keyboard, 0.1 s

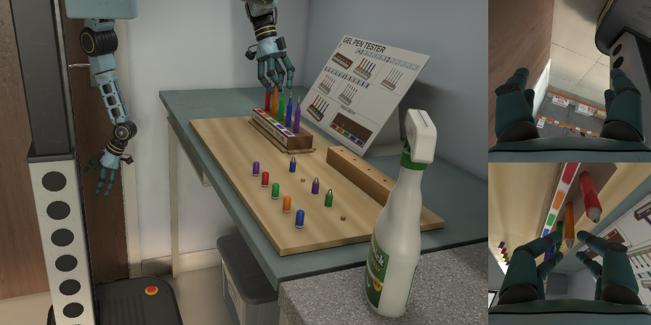R 112 264 1157, 31 91 -29, 69 0 72, 20, tips 18 -18 131, 19 18 131, -19 18 131, -19 -18 132. L -499 680 1344, -51 86 -9, 55 25 -79, 112, tips 19 66 131, 19 -66 131, -19 -66 131, -19 66 131. Base. Camera 1323, 2 40 92, 100 -5 0

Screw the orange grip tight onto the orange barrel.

R> x2 thumb 0 3 1 index 0 -3 0 middle 0 -3 0 ring 0 3 0
